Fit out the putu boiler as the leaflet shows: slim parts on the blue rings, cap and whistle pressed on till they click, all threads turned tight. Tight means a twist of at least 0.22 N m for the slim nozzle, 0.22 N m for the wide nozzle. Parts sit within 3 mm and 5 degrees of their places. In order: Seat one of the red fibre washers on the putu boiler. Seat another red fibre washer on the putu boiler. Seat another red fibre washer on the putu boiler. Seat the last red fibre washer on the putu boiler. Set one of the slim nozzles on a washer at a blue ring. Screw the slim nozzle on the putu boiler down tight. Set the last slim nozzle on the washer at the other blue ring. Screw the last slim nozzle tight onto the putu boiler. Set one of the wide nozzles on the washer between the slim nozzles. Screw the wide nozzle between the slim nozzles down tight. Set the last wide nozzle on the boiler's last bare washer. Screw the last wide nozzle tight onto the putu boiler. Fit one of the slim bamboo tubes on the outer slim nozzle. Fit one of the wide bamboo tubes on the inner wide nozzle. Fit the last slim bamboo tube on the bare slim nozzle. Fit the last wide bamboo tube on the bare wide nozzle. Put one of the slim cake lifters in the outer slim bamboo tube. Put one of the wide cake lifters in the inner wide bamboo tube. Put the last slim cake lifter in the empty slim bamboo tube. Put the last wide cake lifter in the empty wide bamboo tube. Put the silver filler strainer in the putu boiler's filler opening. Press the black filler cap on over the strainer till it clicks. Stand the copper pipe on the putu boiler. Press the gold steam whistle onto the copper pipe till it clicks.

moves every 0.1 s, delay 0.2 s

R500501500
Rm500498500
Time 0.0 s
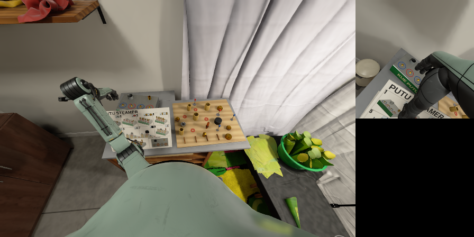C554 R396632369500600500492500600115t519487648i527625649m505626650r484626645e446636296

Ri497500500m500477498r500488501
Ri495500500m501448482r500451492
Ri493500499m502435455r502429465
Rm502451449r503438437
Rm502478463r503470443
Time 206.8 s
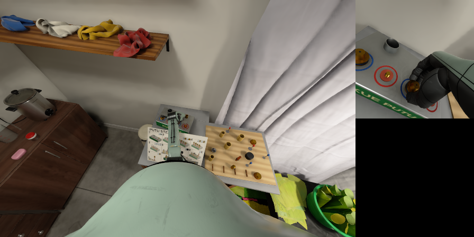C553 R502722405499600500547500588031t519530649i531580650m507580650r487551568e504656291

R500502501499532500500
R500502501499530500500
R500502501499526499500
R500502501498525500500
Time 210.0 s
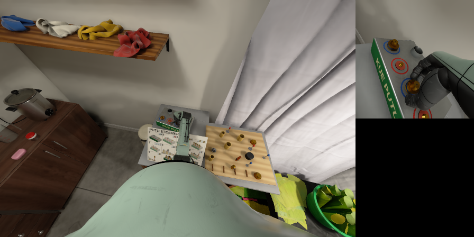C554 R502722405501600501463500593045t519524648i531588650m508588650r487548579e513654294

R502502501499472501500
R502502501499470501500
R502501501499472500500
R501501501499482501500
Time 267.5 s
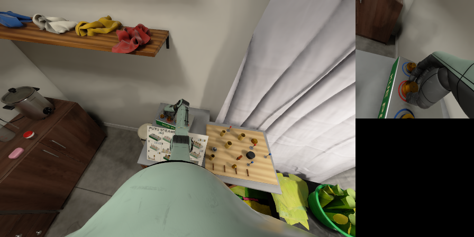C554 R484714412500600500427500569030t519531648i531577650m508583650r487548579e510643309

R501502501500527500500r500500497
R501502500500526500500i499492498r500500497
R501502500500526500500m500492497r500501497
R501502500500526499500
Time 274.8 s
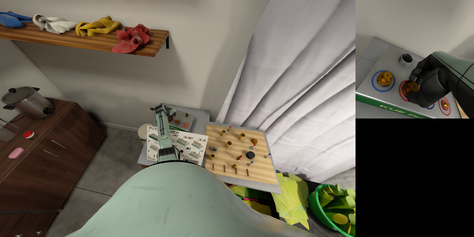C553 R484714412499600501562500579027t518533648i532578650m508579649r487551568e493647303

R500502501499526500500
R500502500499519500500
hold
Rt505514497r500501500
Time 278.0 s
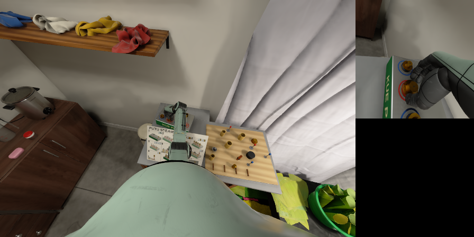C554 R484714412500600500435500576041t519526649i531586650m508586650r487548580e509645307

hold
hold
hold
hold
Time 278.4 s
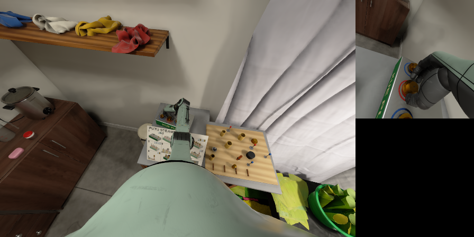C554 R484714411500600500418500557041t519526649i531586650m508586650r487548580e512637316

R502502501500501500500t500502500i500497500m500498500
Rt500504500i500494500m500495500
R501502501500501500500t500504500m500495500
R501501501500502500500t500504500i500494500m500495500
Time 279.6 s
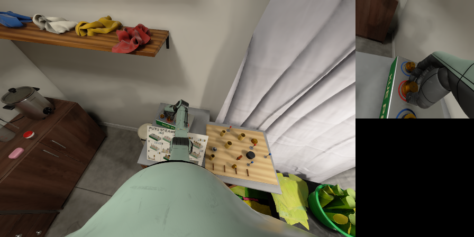C554 R484714412500600500435500576029t519531648i531577650m508580649r487549578e509646306

R500502501500526500500t502509498i499493498m500497499r500500497
R500502501501526500500t502510498i499493498r500500497
R500502501501526499500t503512497i499492498m500496499r500500497
R500501501500526499500t503514497i499492498r500501497
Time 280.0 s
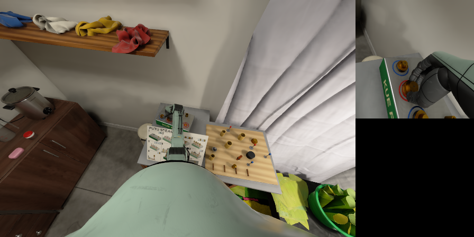C554 R484714412499600500471500596027t518532648i531577650m508579649r487549574e505651298

R500501501500526500500r500501497
R500502501500526500500t503515496i498490497m500494498r500501497
R500502501500527500500r500501497
R500502501499527499500
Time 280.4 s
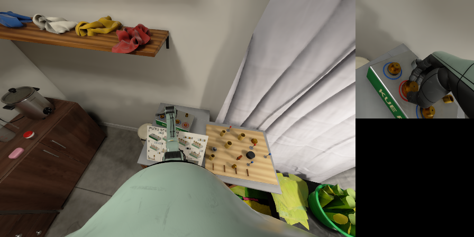C554 R484714412499600500511500599026t518532648i531577650m508578649r487549570e500652296

R500501501499528499500
R500502500499529500500t504515497r500502499
R500502500499530500500
R500502500499528499500
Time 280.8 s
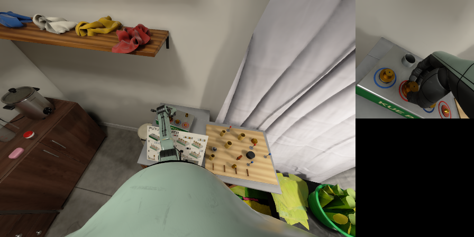C553 R484714412499600501547500588026t518532648i531577650m508578649r487550568e496650299

R499502501499526499500
R499502501499525500500
R500502500499519500500
R500501500499509500500
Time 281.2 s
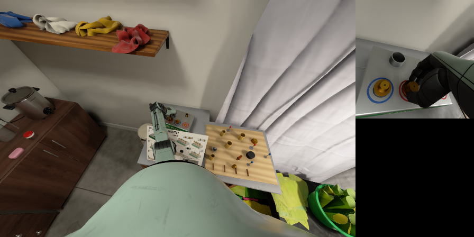C553 R484714412500600501579500561026t518532648i531577650m508578649r487552567e490642309

hold
hold
Rt504511498i499492498m499496499
R500502500499499500500t501504499i500497499m500499499
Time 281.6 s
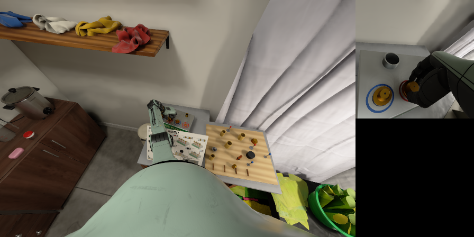C553 R484714412500600501589500546026t518533648i531577650m508578649r487552567e487637314

R500502500500498500500t500499500i500501500m500501500
R500501500500496501500
R500501500499492501500t500499500i500502500m500501500
R500502500499487500500t500499500
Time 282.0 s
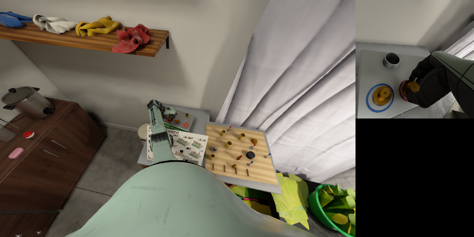C553 R484714412500600501588499547027t517532648i531578650m508579649r487552567e487637314

R501502499500479500500t500497500i500503500m500503500
R501501499500471500500t501495500i500507500m501506500r500498503
R501501499500468500500m501508501r500497507
R502502499500469501500t502497500m500505501r500497508
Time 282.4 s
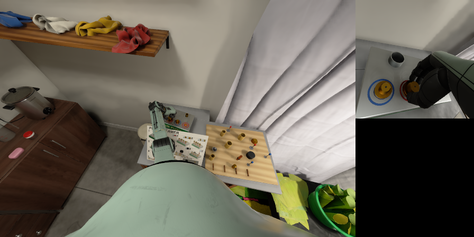C554 R483714412500600500573500569032t517530648i531580650m508581649r487552567e492646304

R502502500500470501500m500501501r500498508
R502501500500471501500m499498500r500499506
R502501500500472501500m500498500r500500504
R502502500500473501500
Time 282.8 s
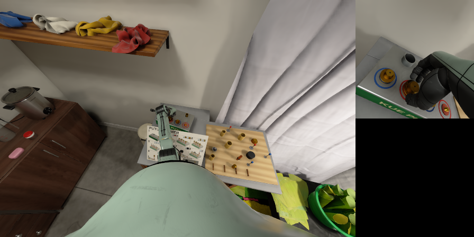C554 R483714412500600500538500592042t519526648i531586650m508588650r487549575e497651298

R502501500500474501500
R503502500500474501500
R502502500500474501500
R502501500500474500500
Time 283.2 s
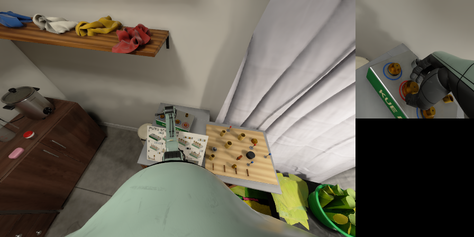C553 R483714412500600500492500600041t519526648i531586650m508586650r487549579e503652297

R502501500500474500500
R502502500499473501500
R502502501499472501500
R502501501499472501500
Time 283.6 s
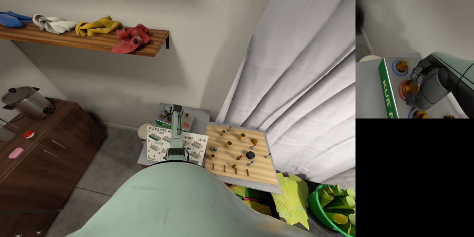C553 R484714412501600501454500589041t519526648i531586650m508586650r487549579e508648303

R501501500499471501500
R501501500499477501500
R501501501499489501500
hold
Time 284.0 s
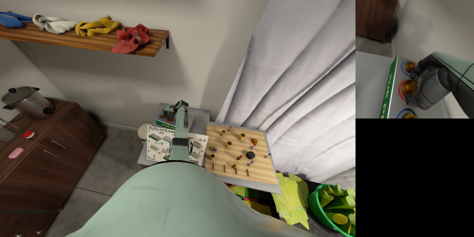C554 R484714412500600500421500561041t519526648i531586650m508586650r487549579e511639314

hold
hold
hold
R501502501500501500500t500503500i500496500m500497500
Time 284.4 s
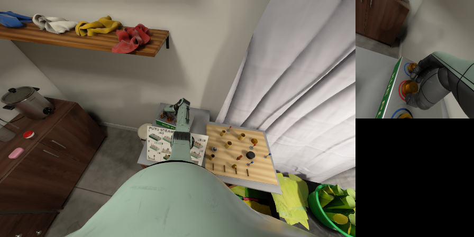C554 R484714412499600500418500557041t519526648i531586650m508586650r487549579e512637316

Rt500504500i500495500m500495500
R501502500500501500500t500504500i500495500
R502501501500502500500t500504500i500495500m500495500
R502502501500502500500i500495500m500499500
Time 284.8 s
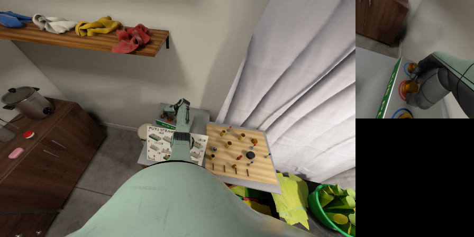C554 R484714412499600500418500558036t519528648i531583650m508583650r487549579e512638315

R501502501500503500500t500499500i500495500
R501502500500505500500i500495500m500500499
R501502500500509500500t500504499i499498499m500497499
R501502500500518500500t501510498i499496498m499494498r500500498
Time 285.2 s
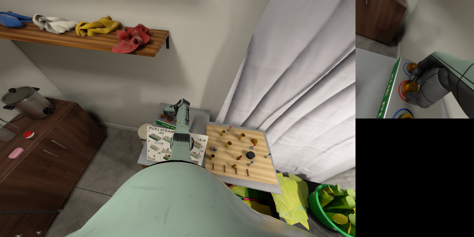C554 R484714412499600500421499562032t519529649i531578650m509582650r487549579e511640313

R502502501500526500500t501516497i498494498m499492498r500500496
R502502500500528500500t501514497i499494498
R501502500500527500500t502515497i499493498m500491497r500500496
R501502501500526499500r500500497
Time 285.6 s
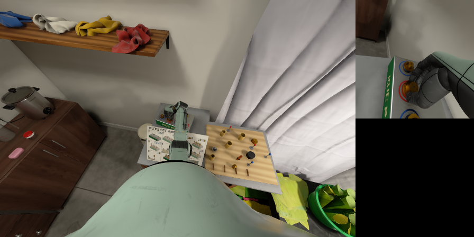C554 R484714412499600500444499583030t519531648i531577650m508582650r487549577e508648303

R501502500499526499500r500500497
R501502500499526500500r500501497
R501502500500526500500
R500502500500526499500r500501497
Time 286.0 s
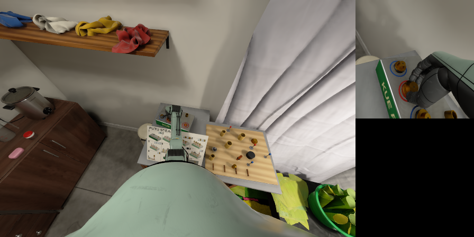C554 R484714412499600500481500598029t519532648i531577650m509583650r487549573e504652297

R500502500499526499500
R500502500499526500500r500501497
R500502500499526500500
R500502500499528500500
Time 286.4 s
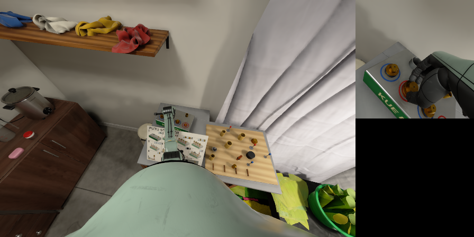C554 R484714412500600501522500598029t519532648i531577650m509583650r487550570e499652297

R500502500499529500500r500501499
R500502500499530500500
R499502500499528500500
R499502500499526500500
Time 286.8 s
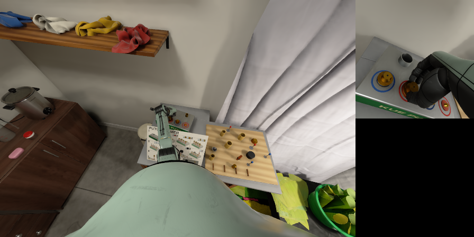C553 R484714412499600501561499579029t519532648i531577650m509583650r487551568e493647303

R499502500498525500500
R499502499498519500500
R499502499499509500500
hold
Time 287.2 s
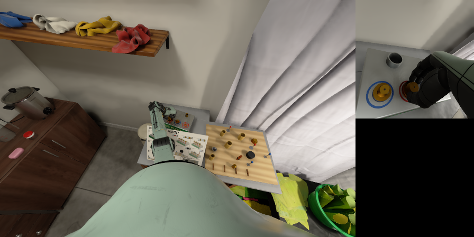C553 R484714412500600501587499549028t518532648i531576649m509583650r487551567e487637313

hold
R500502499499499501500t502510498i499496499m499492498
R500502499499498501500t501503499i500499499m500497499
R500502499499498501500t500499500i500501500m500501500
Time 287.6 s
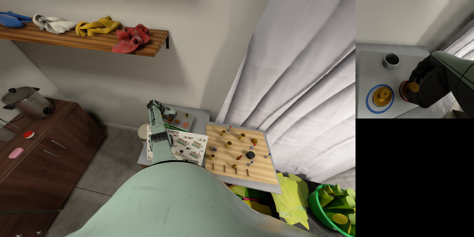C553 R484714412501600501589499545028t518532648i531576649m509583650r487551567e487637314

R500502499499497501500
R500502499499493501500t500499500i500501500m500501500
R500502499499487500500t500499500m500501500
R501502499499478500500t500497500i500503500m500503500
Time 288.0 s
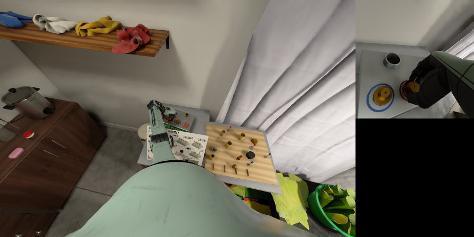C554 R484714412500600501587499549031t518531648i531577649m508584651r487551567e488639312

R501502499499471501500t500496500i500504500m500504500
R502502499500468501500i500505500m500502500
R502502500500469501500i500505500r500499502
R502501500500470500500t501499500m500499499r500499506
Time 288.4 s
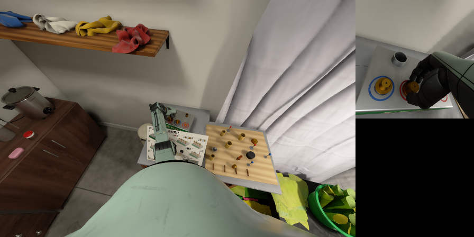C554 R483714412500600500568500573035t518529648i530580649m508587651r487551567e492646305

R502501500500471500500r500497508
R501502500500472501500t502499501i500501501r500498508
R502502500500473501500i500501501m500499500r500499506
R502501500500473501500r500500504
